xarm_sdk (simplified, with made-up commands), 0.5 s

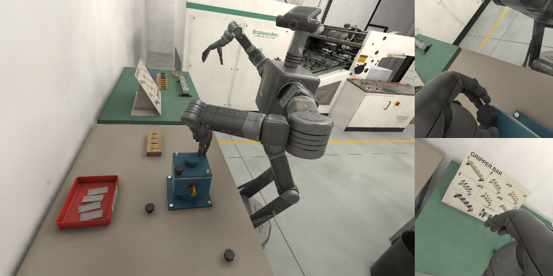R 332 -385 366, 0 0 -100, 100 0 0, 96, tips 15 -12 123, 21 106 124, 4 106 125, -13 107 122, -28 104 102. L 343 317 180, 0 1 -100, 27 96 1, 36, tips 15 -21 125, 24 -72 125, 6 -72 125, -10 -40 62, -21 -39 56. Base. Camera 373 945 641, -5 -84 -54, -99 -2 13
right.set_servo_cartesian([331.9, -384.6, 365.5, -179.9, 0.0, 90.0])
right.set_gripper_position(850)
right.move_thumb(15.0, -12.0, 123.1)
right.move_index(21.1, 105.6, 124.2)
right.move_middle(4.0, 106.3, 125.3)
right.move_ring(-12.5, 106.7, 121.6)
right.move_little(-28.1, 104.4, 102.2)
left.set_servo_cartesian([343.1, 317.3, 180.3, 179.6, -0.4, 164.3])
left.set_gripper_position(322)
left.move_thumb(14.7, -20.8, 124.5)
left.move_index(23.6, -72.3, 125.5)
left.move_middle(5.9, -72.1, 125.1)
left.move_ring(-9.9, -40.5, 61.9)
left.move_little(-21.4, -39.3, 56.3)
base.move(0.0, 0.0, 0.0)

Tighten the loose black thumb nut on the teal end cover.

right.set_servo_cartesian([330.8, -384.5, 365.8, -180.0, 0.1, 90.0])
left.set_servo_cartesian([342.4, 317.3, 181.1, 179.8, -0.1, 222.4])
left.set_gripper_position(321)
left.move_thumb(14.4, -20.6, 124.6)
left.move_ring(-9.9, -40.4, 66.0)
left.move_little(-21.4, -39.1, 59.7)
base.move(0.0, -0.1, 0.0)
